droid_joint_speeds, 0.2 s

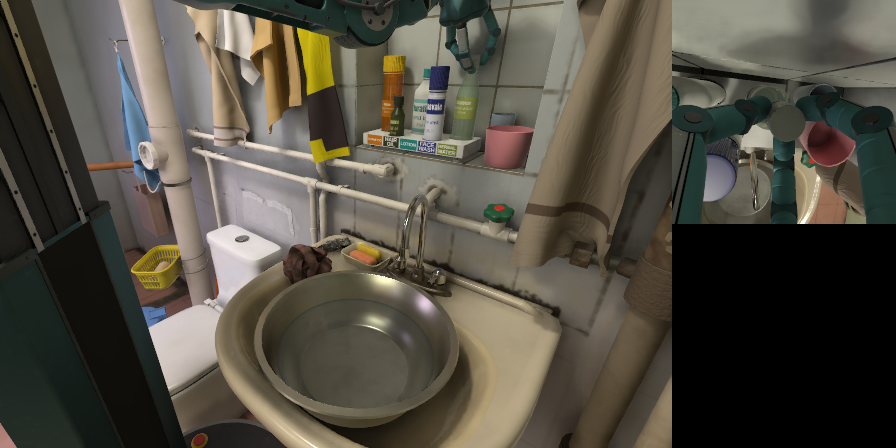R joints -25 71 57 43 -100 96, 649 350 581, 39 23 -89, 46 -89 -3, 22, tips 0 -20 152, 17 10 151, -17 10 152. Torso joints 781. Base. Camera 331 -455 577, 1 91 -42, 100 -2 -1

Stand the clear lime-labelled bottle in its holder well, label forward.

[0.00, -0.14, 0.06, -0.01, 0.06, -0.05, 0.95, 0.000, 0.000, 0.000, 0.000, 0.000, 0.000, 0.000, -0.005, -0.004, 0.000, 0.000, 0.000, 0.00]
